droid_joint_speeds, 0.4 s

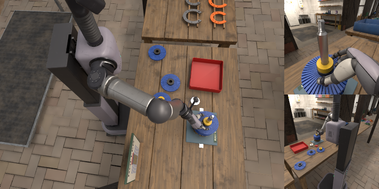R joints 110 36 17 107 21 63 30, 550 -286 144, 73 14 -67, 19 -98 0, 43, tips 13 1 105, 13 77 106, 5 36 62, -9 34 55. Torso joints 847. Base. Camera 282 -510 1141, -6 38 -92, 100 -3 -8

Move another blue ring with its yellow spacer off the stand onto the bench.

[-0.02, -0.01, 0.01, -0.03, 0.01, -0.01, 0.00, 0.48, 0.000, 0.004, 0.000, 0.000, -0.004, 0.000, 0.000, 0.000, 0.000, 0.000, 0.000, 0.000, 0.000, 0.000, 0.000, 0.000]
